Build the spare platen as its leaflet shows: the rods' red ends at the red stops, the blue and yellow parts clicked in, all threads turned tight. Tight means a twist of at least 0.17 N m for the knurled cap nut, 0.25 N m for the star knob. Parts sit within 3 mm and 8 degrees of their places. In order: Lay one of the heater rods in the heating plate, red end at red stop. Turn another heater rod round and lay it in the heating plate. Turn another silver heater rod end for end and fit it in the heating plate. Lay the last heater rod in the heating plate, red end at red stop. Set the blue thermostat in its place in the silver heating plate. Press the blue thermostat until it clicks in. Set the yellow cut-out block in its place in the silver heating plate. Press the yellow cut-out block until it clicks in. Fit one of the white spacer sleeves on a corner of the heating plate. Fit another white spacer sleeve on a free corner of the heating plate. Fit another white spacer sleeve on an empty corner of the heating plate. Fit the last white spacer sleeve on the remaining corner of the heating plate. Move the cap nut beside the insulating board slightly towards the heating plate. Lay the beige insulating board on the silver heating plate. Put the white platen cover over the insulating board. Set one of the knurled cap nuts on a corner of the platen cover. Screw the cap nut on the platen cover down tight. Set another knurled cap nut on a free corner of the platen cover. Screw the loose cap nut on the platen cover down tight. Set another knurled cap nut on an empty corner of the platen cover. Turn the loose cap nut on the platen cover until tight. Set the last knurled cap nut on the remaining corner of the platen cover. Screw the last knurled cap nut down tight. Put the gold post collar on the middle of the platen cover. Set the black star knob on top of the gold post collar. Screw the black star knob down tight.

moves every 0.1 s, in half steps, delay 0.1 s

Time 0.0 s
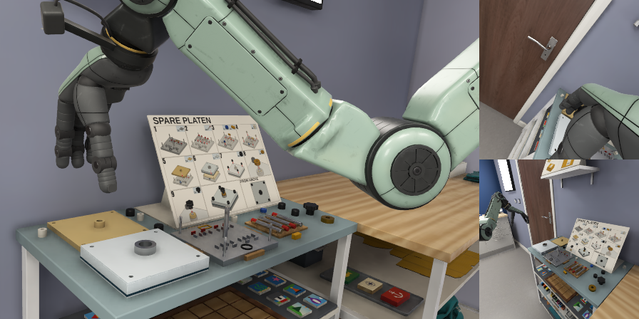C512 R454535380500600500434500575115t519487648i527625649m505626650r484626645e550522370

hold
Rm500498500
Ri497500500m500477498r500488501
Ri495500500m501448482r500451492
Ri493500499m502435455r502430465
Rm502452449r503439437
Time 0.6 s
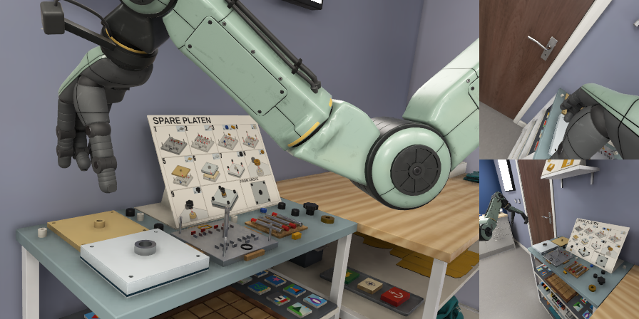C512 R454535380500600500434500575087t519487648i521622649m506563620r483564625e550522370

Rm502479463r504471444
Rm501495485
Rm501498492r500500491
Ri500501500m500500494
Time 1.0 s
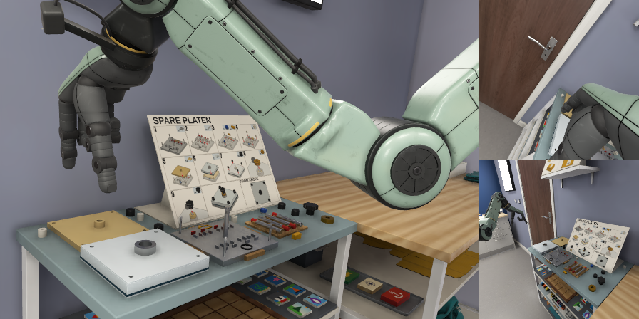C512 R453535380500600500434500575080t520487647i520621650m508552593r487548581e550522370

R502490501t500503501
R504476505t500505501i500496501r500500499
R512478521t500513503i500486503m500500497r500500497
R524492539t500501500i500501499m500499500r500500499
